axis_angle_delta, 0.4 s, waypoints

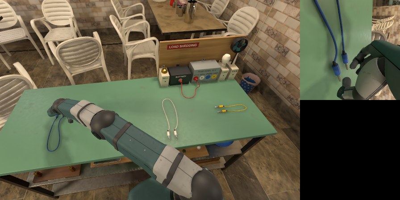R 694 534 35, 66 -13 -74, 5 99 -12, 13, tips 18 27 106, 18 66 107, 6 44 73. Base. Head -15 49. Camera 16 153 769, 64 -17 -75, -26 -97 0

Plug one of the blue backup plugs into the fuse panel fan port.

position: 0.1 0.1 -2.9; rotation: 0.62 0.21 -0.76 0.4; gripper: 1.1; thumb: 0.0 0.1 0.1; index: 0.0 -0.2 0.0; middle: -0.1 0.0 0.1
base: 0.0 0.0 0.0
